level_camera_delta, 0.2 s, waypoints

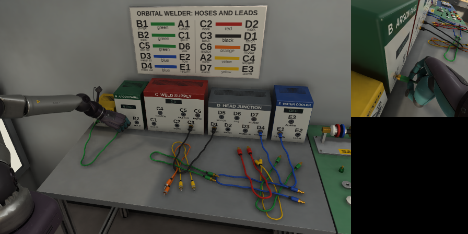R -283 730 1108, 9 91 41, 98 0 -22, 0, tips 15 38 105, 19 55 108, 6 45 63, -10 43 57, -22 41 52. Base. Camera 761, -3 53 85, 100 5 0

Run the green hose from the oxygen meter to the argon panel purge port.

R498495515501499500500t505517490i504482487m500500499r500501499l500501499 B500500500
